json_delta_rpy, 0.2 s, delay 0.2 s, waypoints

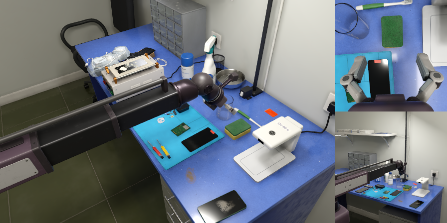R 994 -14 173, 61 0 -79, 1 -100 0, 70. Camera 486 -545 791, 33 68 -66, 86 -50 -8

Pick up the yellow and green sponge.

{"arm": {"position": {"x": 0.1, "y": 0.1, "z": -47.7}, "rotation": {"roll": 0.0, "pitch": -1.2, "yaw": 0.0}}}
